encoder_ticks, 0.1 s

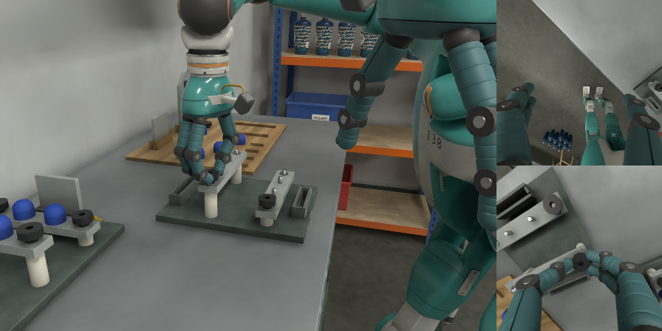R joints 112 50 -92 85 105 -79 31, 536 -121 942, -1 0 -100, 91 42 -1, 17, tips 0 -17 144, 12 17 146, -12 17 146. L joints 133 69 -107 92 -61 84 -47, 507 232 1076, 0 0 -100, 0 -100 0, 126, tips 0 75 145, 12 -74 147, -12 -74 147. Torso joints 451. Base. Camera 736 435 1180, -40 -84 -36, -91 42 2
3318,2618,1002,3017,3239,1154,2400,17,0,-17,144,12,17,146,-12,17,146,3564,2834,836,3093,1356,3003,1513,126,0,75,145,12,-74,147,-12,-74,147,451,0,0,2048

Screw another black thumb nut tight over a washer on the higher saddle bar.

3321,2615,999,3011,3244,1155,2527,2,0,11,129,12,-5,136,-12,-5,136,3563,2834,836,3092,1356,3003,1512,126,0,75,145,12,-74,147,-12,-74,147,451,0,0,2048
